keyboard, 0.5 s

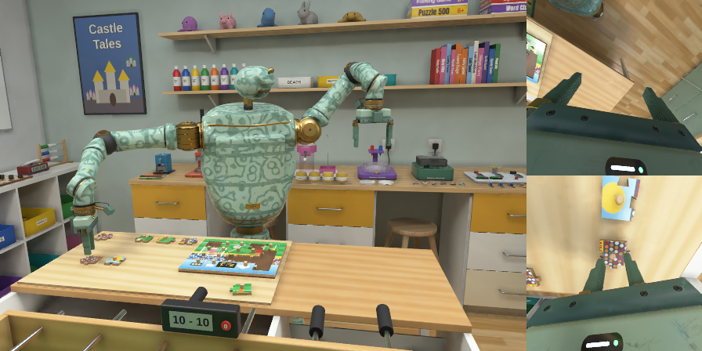R -591 502 1237, 0 100 -1, 15 -1 -99, 34. L 385 196 1409, 0 100 0, 99 0 15, 110. Base. Camera 555, -1 21 98, 100 2 0

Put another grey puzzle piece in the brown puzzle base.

R> d1 f23 w3
